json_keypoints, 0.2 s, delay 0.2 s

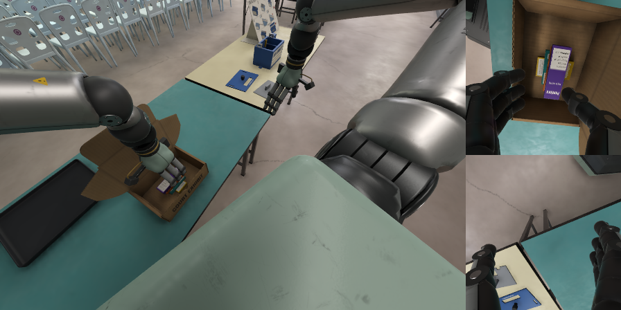R 405 -535 193, 0 0 -100, 0 100 0, 126, tips 0 -75 145, 23 74 147, 0 74 147, -23 74 147. L 424 -14 144, 0 0 -100, 91 41 0, 49, tips 0 34 145, 23 -32 147, 0 -32 147, -23 -33 147. Base. Head -38 57. Camera 111 -42 615, 42 -33 -84, -62 -79 0
{"right": {"points": [405.0, -535.0, 313.3, 404.9, -608.1, 193.4, 404.8, -462.0, 193.3], "thumb": [0.0, -75.3, 145.1], "index": [23.0, 73.6, 146.7], "middle": [0.0, 73.6, 146.7], "ring": [-23.0, 73.6, 146.7]}, "left": {"points": [423.1, -14.3, 263.6, 454.9, 0.1, 143.8, 392.1, -27.9, 143.5], "thumb": [0.0, 34.0, 144.5], "index": [23.0, -32.3, 146.5], "middle": [0.0, -32.4, 146.8], "ring": [-23.0, -32.6, 146.6]}, "base": [0.0, 0.0, 0.000], "head": [-0.664, 0.998]}

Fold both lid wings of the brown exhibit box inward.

{"right": {"points": [404.7, -536.8, 312.5, 404.4, -609.8, 192.5, 404.4, -463.7, 192.6]}, "left": {"points": [422.6, -16.1, 263.7, 454.8, -1.3, 143.9, 391.4, -29.6, 143.5], "thumb": [0.0, 34.5, 144.6], "index": [23.0, -33.0, 146.5], "middle": [0.0, -32.9, 146.7], "ring": [-23.0, -32.7, 146.5]}, "base": [-61.5, -85.2, 0.146]}
